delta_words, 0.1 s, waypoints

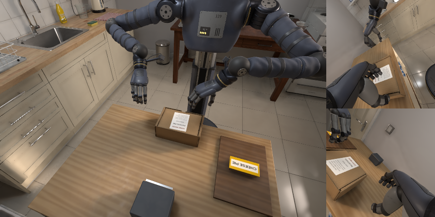R -97 522 630, 0 97 -24, 2 -24 -97, 60, tips 15 9 124, 21 84 125, 4 84 125, -13 84 121, -27 87 110. L 165 508 571, 0 100 0, 100 0 -6, 60, tips 15 -9 124, 21 -84 125, 4 -84 125, -12 -85 122, -28 -87 109. Camera 680, -1 69 73, 100 1 0

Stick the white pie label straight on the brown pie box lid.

R down 1 tipaway 0 close 1t500500500i500500500m500500500r500500500 L right 26 up 17 near 9 ccw 5 open 1t500499500i500500500m500500500r500500500l500500500
